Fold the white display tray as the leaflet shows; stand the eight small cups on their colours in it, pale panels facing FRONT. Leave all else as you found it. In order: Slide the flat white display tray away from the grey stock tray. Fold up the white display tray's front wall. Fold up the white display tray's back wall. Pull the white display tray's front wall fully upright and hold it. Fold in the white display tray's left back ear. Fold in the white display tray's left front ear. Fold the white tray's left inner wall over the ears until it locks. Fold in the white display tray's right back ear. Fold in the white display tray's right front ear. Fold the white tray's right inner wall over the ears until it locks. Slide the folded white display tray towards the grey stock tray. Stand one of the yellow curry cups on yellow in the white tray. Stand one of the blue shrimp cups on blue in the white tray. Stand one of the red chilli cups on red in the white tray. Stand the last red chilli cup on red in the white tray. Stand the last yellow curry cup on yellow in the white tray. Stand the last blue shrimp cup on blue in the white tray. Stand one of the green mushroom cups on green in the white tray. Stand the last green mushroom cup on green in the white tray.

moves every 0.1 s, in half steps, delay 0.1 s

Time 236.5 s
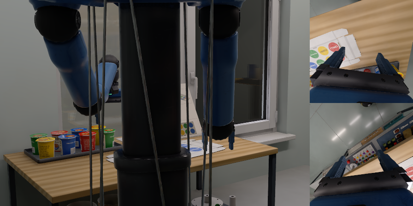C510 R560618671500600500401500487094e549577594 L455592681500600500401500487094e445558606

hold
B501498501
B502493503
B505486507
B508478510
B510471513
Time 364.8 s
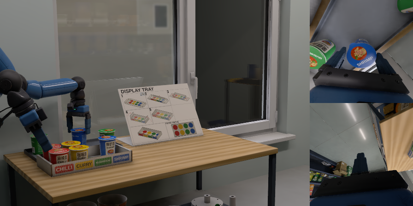C510 R418591576542590512472501596000e318565566 L408621765500600500409500541088e353555708

hold
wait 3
L500498500500500500497
hold
hold
L500494500
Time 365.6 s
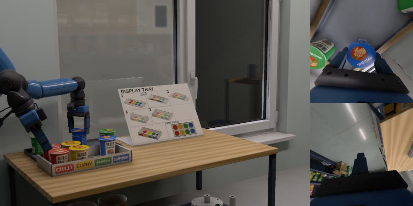C510 R418591576542590512472501596000e318565566 L408621765500600500409500541078e353555708

L500466500500504500500
L500440500500512500500
L500442498500522500500
L498458499500532500500
L500464500500536500500
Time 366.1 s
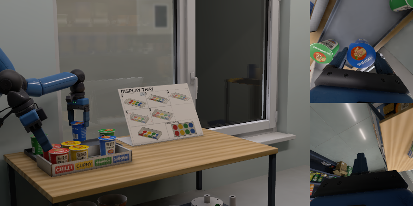C510 R418591576542590512472501596000e318565566 L408610765500600500415500552078e353555707

L500462500500536500500
L501462498500536500500
L503466495500536500500
L508470492500534500500
L511474487500534500500
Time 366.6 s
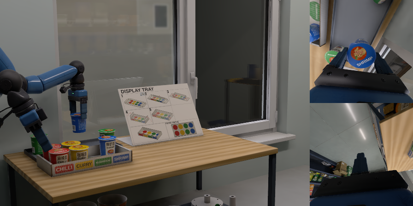C510 R418591576542590512472501596000e318565566 L408601765500600500435500576078e354555708

L514478482500536500500
L517484477500536502500
L521490475500536500500
L522494472498534500500
L524498470498534500500
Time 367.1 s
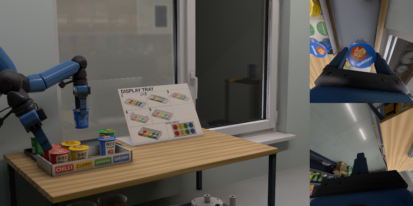C510 R418591576542590512472501596000e318565566 L413596759500600500468500595078e356554705

L526498469500536500500
L527498467500536500500
L527498467500534500500
L526498469500534500500
L526498469500536500500
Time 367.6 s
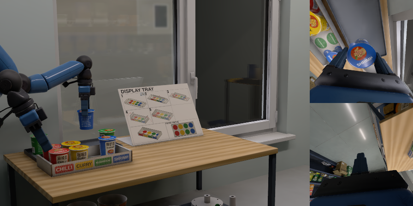C510 R418591576542590512472501596000e318565566 L419595751499600500498500600078e359554703

L528498469500536500500
L527498467500536498500
L525500467500536498500
L526500469500534500500
L526498469500534500500
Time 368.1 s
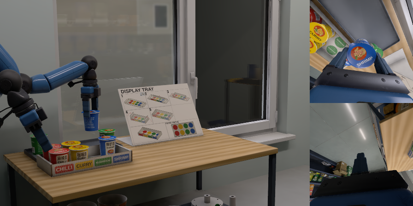C510 R418591576542590512472501596000e318565566 L427595741500600500535500594078e362554699

L525498467500536500500
L527500467500536500500
L528500469500534500500
L526500469500534500500
L526498469500536500500
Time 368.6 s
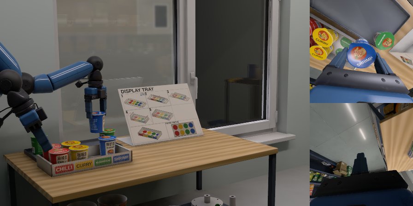C510 R418591576542590512472501596000e318565566 L435595732500600500564500577078e366553695

L527498467500536498500
L526500469500536498500
L525502467500536500500
L525500467500534500500
L528500469500534500500
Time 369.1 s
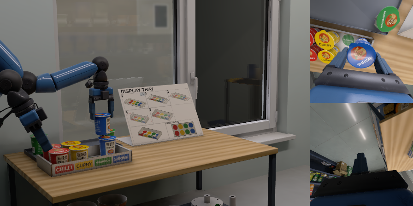C510 R418591576542590512472501596000e318565566 L442596723500600500587500550078e370551692

L528500469500536500500
L526500469500536500500
L526500469500534500500
L525500467500534500500
L525502467500536500500
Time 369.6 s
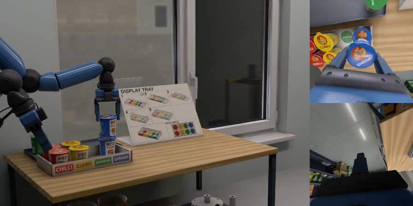C510 R418591576542590512472501596000e318565566 L449596715500600500598500518078e375548689

L528502469500536498500
L528500469500536498500
L525500467500536500500
L524500470500532500500
L514500482500520500500
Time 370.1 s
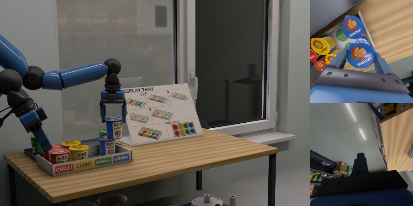C510 R418591576542590512472501596000e318565566 L457597706500600500599500484078e380545686

L505500495
L500498500
hold
L498506500
L500542500
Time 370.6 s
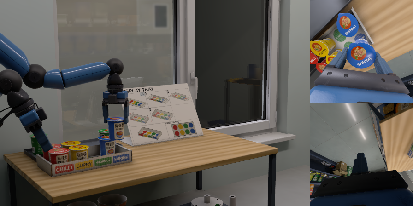C510 R418591576542590512472501596000e318565566 L458597704500600500598500478078e380544686

L500578500
L500592500
L500588500
L500564500
L500538500
